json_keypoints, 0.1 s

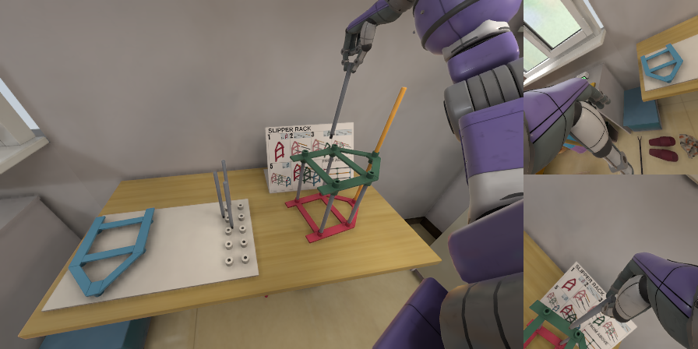R 483 -570 511, 4 1 -100, 99 -13 4, 1, tips 15 37 124, 16 60 125, 7 45 62, -10 42 56. L 295 456 366, 0 0 -100, -100 0 0, 96, tips 15 12 123, 21 -106 124, 4 -106 125, -13 -107 122. Base. Head -34 38. Camera 139 -48 592, 65 -44 -62, -56 -83 0
{"right": {"points": [478.7, -571.0, 631.0, 472.9, -568.7, 510.8, 493.6, -571.5, 511.5], "thumb": [15.2, 36.7, 124.0], "index": [16.0, 59.8, 125.0], "middle": [6.6, 45.3, 62.3], "ring": [-9.9, 42.5, 55.8]}, "left": {"points": [294.8, 456.4, 485.9, 237.2, 456.1, 365.7, 353.2, 456.0, 366.1], "thumb": [15.0, 12.0, 123.1], "index": [21.1, -105.7, 124.2], "middle": [4.0, -106.2, 125.3], "ring": [-12.6, -106.9, 121.5]}, "base": [0.0, 0.0, 0.000], "head": [-0.593, 0.663]}

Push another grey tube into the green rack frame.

{"right": {"points": [483.6, -599.6, 624.0, 478.5, -598.9, 503.7, 498.3, -601.7, 504.5], "thumb": [16.9, 46.8, 121.2], "index": [17.4, 49.7, 121.8], "middle": [6.6, 45.3, 62.2]}, "left": {"points": [294.7, 456.3, 485.5, 237.0, 456.1, 365.3, 353.0, 455.9, 365.6]}, "base": [0.0, -0.2, 0.000]}
